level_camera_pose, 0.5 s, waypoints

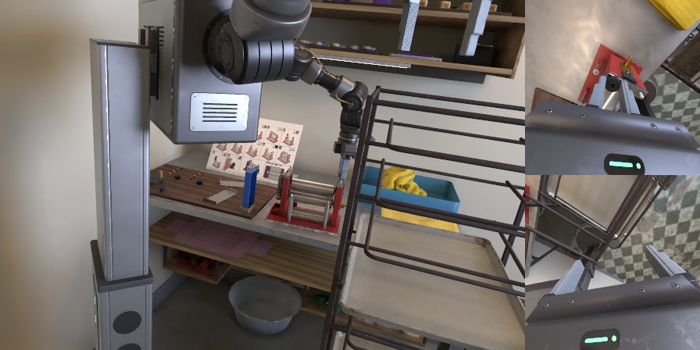R 266 -27 636, 0 100 0, 45 0 -89, 110. L 330 408 1315, 0 100 0, 0 0 -100, 24. Base. Camera 1423, 3 32 95, 99 -10 0
R567493409500600500545500411110 L582602579500600500500500400024 B500500500

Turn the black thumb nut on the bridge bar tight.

L583602579500600501407500464000
